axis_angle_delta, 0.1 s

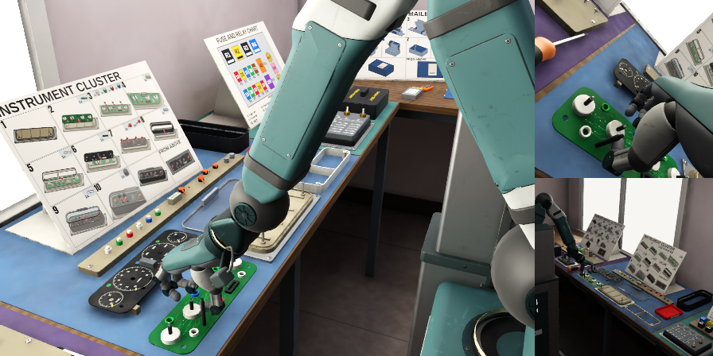R 42 -447 15, -3 -2 -100, -3 -100 2, 23, tips 17 21 106, 17 73 108, 6 44 74. Base. Camera 523 -89 514, -82 -38 -43, -42 91 -1

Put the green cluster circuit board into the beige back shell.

position: 0.0 0.0 -1.3; rotation: -0.82 0.43 -0.37 0.2; gripper: 2.3; thumb: 0.0 0.0 0.0; index: 0.0 0.0 0.0; middle: 0.0 0.0 0.0
